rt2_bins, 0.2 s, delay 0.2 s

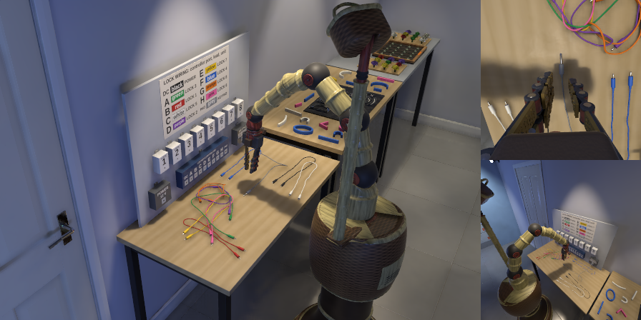R 596 76 152, -2 10 -99, 98 19 0, 25. Base. Camera -832 1452 1453, 62 -57 -54, -67 -74 1

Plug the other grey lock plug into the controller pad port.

0 129 123 101 128 128 130 206 128 128 128
